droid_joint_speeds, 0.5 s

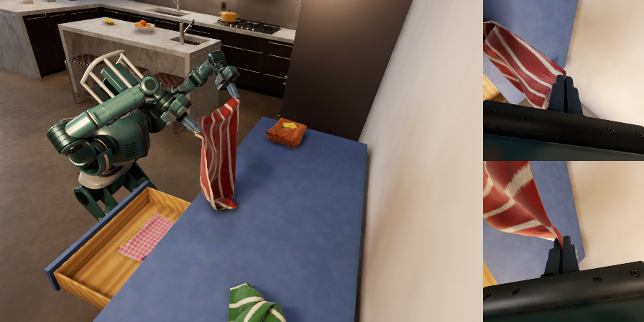R joints 148 36 -103 86 -80 76 -40, 521 -157 1264, 78 12 -61, 62 -3 78, 2. L joints 139 44 -94 81 -68 68 116, 531 168 1275, 70 -46 -55, 58 -9 81, 2. Torso joints 261. Base. Camera 938 -928 1761, -25 78 -57, 93 37 10

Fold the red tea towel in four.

[0.00, -0.05, 0.00, -0.13, 0.00, 0.06, -0.12, 1.00, 0.00, 0.02, 0.00, 0.01, 0.02, -0.01, 0.17, 1.00, 0.000, 0.000, 0.000, 0.000]
